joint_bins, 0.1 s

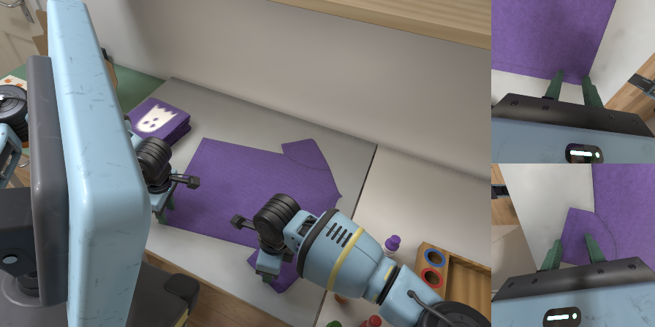R joints 132 57 -101 131 95 -85 -24, 390 -228 14, 0 0 -100, 99 13 0, 43. L joints 134 25 -103 114 -81 79 3, 425 68 15, 0 0 -100, -99 -12 0, 36. Torso joints 366. Base. Camera 55 -296 743, 62 25 -74, 39 -92 2

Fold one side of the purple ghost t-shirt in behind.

128 128 128 128 128 128 128 101 128 128 128 128 128 128 128 84 128 128 128 128
